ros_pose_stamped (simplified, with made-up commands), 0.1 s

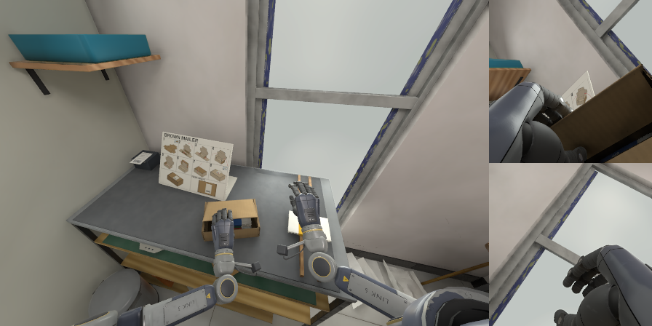R 499 -228 1059, 94 -2 -34, 34 0 94, 30, tips 15 24 124, 21 69 125, 4 69 125, -13 70 121, -28 72 110. L 507 12 933, 90 -2 -45, -45 1 -90, 25, tips 14 -24 124, 21 -65 126, 4 -65 126, -12 -65 122, -27 -66 109. Base. Camera 118 -11 1510, 78 -9 -62, -11 -99 0
right_pose: {position: {x: 0.4992, y: -0.2276, z: 1.0588}, orientation: {x: 0.585, y: 0.575, z: 0.401, w: 0.409}}
right_gripper: {position: 0.0300}
right_thumb: {thumb_x: 0.0149, thumb_y: 0.0244, thumb_z: 0.1240}
right_index: {index_x: 0.0210, index_y: 0.0693, index_z: 0.1253}
right_middle: {middle_x: 0.0041, middle_y: 0.0693, middle_z: 0.1254}
right_ring: {ring_x: -0.0128, ring_y: 0.0699, ring_z: 0.1214}
right_little: {little_x: -0.0275, little_y: 0.0717, little_z: 0.1096}
left_pose: {position: {x: 0.5066, y: 0.0125, z: 0.9335}, orientation: {x: -0.594, y: 0.608, z: -0.376, w: 0.369}}
left_gripper: {position: 0.0254}
left_thumb: {thumb_x: 0.0144, thumb_y: -0.0243, thumb_z: 0.1244}
left_index: {index_x: 0.0213, index_y: -0.0647, index_z: 0.1257}
left_middle: {middle_x: 0.0037, middle_y: -0.0648, middle_z: 0.1258}
left_ring: {ring_x: -0.0125, ring_y: -0.0647, ring_z: 0.1221}
left_little: {little_x: -0.0270, little_y: -0.0656, little_z: 0.1090}
base: {forward: 0.0000, left: 0.0000, turn_left: 0.000}

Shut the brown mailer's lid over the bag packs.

right_pose: {position: {x: 0.4991, y: -0.2277, z: 1.0589}, orientation: {x: 0.585, y: 0.575, z: 0.400, w: 0.409}}
right_gripper: {position: 0.0299}
right_thumb: {thumb_x: 0.0148, thumb_y: 0.0245, thumb_z: 0.1240}
right_index: {index_x: 0.0211, index_y: 0.0696, index_z: 0.1252}
right_middle: {middle_x: 0.0038, middle_y: 0.0696, middle_z: 0.1256}
right_ring: {ring_x: -0.0128, ring_y: 0.0699, ring_z: 0.1213}
right_little: {little_x: -0.0275, little_y: 0.0719, little_z: 0.1096}
left_pose: {position: {x: 0.5000, y: 0.0124, z: 0.9310}, orientation: {x: -0.622, y: 0.636, z: -0.327, w: 0.319}}
left_gripper: {position: 0.0287}
left_thumb: {thumb_x: 0.0144, thumb_y: -0.0223, thumb_z: 0.1243}
left_index: {index_x: 0.0213, index_y: -0.0673, index_z: 0.1257}
left_middle: {middle_x: 0.0037, middle_y: -0.0674, middle_z: 0.1257}
left_ring: {ring_x: -0.0125, ring_y: -0.0673, ring_z: 0.1221}
left_little: {little_x: -0.0270, little_y: -0.0686, little_z: 0.1090}
base: {forward: -0.0001, left: 0.0000, turn_left: 0.000}
